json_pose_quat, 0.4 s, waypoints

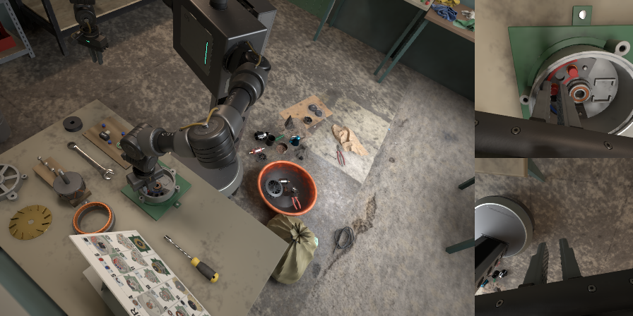R 417 -322 122, 0 0 -100, 60 -80 0, 18. L 500 312 40, 1 0 -100, -100 -8 -1, 11. Base. Camera 646 783 973, -45 -37 -81, -80 58 18
{"right": {"position": [0.417, -0.322, 0.122], "rotation": [0.001, 0.949, 0.314, 0.000], "gripper": 0.018}, "left": {"position": [0.500, 0.312, 0.040], "rotation": [0.004, -0.734, 0.679, -0.002], "gripper": 0.011}, "base": [0.000, 0.000, 0.000]}

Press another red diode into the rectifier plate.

{"right": {"position": [0.418, -0.323, 0.122]}, "left": {"position": [0.500, 0.313, 0.027], "gripper": 0.000}}
